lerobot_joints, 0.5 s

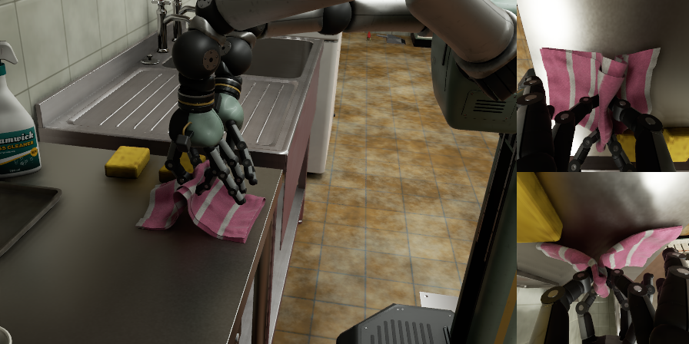R joints 91 -21 -84 41 -56 11 -21, 586 345 69, 7 64 -76, -100 8 -3, 0, tips 0 -16 146, 23 85 142, 0 2 147, -23 84 142. L joints -46 143 27 84 -60 35 -57, 591 415 71, 1 1 -100, 100 -8 1, 0, tips 0 13 145, 23 -87 142, 0 -5 147, -23 -78 145. Torso joints 666. Camera 381 1247 529, 11 -89 -45, -99 -14 4
{"right_j1.pos": 90.8, "right_j2.pos": -20.8, "right_j3.pos": -84.4, "right_j4.pos": 40.9, "right_j5.pos": -56.2, "right_j6.pos": 11.0, "right_j7.pos": -21.5, "right_grip.pos": 0, "right_thumb_x.pos": 0.0, "right_thumb_y.pos": -16.2, "right_thumb_z.pos": 145.6, "right_index_x.pos": 23.0, "right_index_y.pos": 84.6, "right_index_z.pos": 142.2, "right_middle_x.pos": 0.0, "right_middle_y.pos": 2.0, "right_middle_z.pos": 147.4, "right_ring_x.pos": -23.0, "right_ring_y.pos": 83.7, "right_ring_z.pos": 142.3, "left_j1.pos": -46.2, "left_j2.pos": 142.7, "left_j3.pos": 26.6, "left_j4.pos": 83.9, "left_j5.pos": -60.0, "left_j6.pos": 35.5, "left_j7.pos": -57.0, "left_grip.pos": 0, "left_thumb_x.pos": 0.0, "left_thumb_y.pos": 12.9, "left_thumb_z.pos": 145.2, "left_index_x.pos": 23.0, "left_index_y.pos": -86.5, "left_index_z.pos": 141.6, "left_middle_x.pos": 0.0, "left_middle_y.pos": -5.0, "left_middle_z.pos": 147.1, "left_ring_x.pos": -23.0, "left_ring_y.pos": -77.7, "left_ring_z.pos": 145.0, "t1.pos": 665.8}

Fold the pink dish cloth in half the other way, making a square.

{"right_j1.pos": 98.8, "right_j2.pos": -20.4, "right_j3.pos": -85.3, "right_j4.pos": 40.8, "right_j5.pos": -54.1, "right_j6.pos": 8.4, "right_j7.pos": -25.0, "right_grip.pos": 0, "right_thumb_x.pos": 0.0, "right_thumb_y.pos": -8.4, "right_thumb_z.pos": 142.8, "right_index_x.pos": 23.0, "right_index_y.pos": 84.6, "right_index_z.pos": 141.2, "right_middle_x.pos": 0.0, "right_middle_y.pos": -8.6, "right_middle_z.pos": 142.5, "right_ring_x.pos": -23.0, "right_ring_y.pos": 83.1, "right_ring_z.pos": 142.6, "left_j1.pos": -40.4, "left_j2.pos": 138.3, "left_j3.pos": 33.5, "left_j4.pos": 84.2, "left_j5.pos": -61.1, "left_j6.pos": 28.6, "left_j7.pos": -57.3, "left_grip.pos": 0, "left_thumb_x.pos": 0.0, "left_thumb_y.pos": 0.8, "left_thumb_z.pos": 140.5, "left_index_x.pos": 23.0, "left_index_y.pos": -89.1, "left_index_z.pos": 139.8, "left_middle_x.pos": 0.0, "left_middle_y.pos": 13.3, "left_middle_z.pos": 137.6, "left_ring_x.pos": -23.0, "left_ring_y.pos": -78.2, "left_ring_z.pos": 145.0, "t1.pos": 666.2}
